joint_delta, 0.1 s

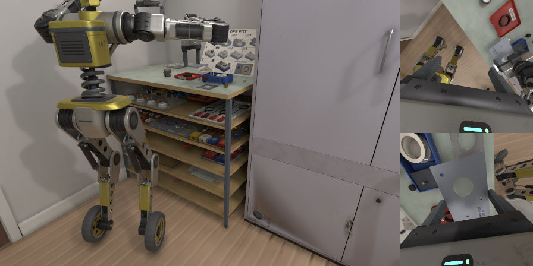R joints 61 78 -53 119 -91 100 -24, 356 -344 961, 0 0 -100, -90 44 0, 98. L joints 125 -13 -83 68 -58 100 -83, 320 -141 1166, 0 0 -100, 20 -98 0, 110. Torso joints 395. Base. Camera -974 -631 1156, 90 17 -41, 18 -98 -3

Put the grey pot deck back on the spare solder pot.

R500521509408496500387490 L500500500501500500500500 B500500500
